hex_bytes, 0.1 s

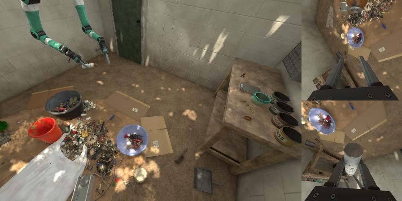R -640 722 1122, 59 79 19, -30 0 95, 41. L -426 710 1189, 31 80 -51, -36 60 72, 50. Base. Camera 1716, 5 74 67, 100 -7 0

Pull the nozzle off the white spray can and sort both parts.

8008008008008008009B88008008008008008006186838197D9
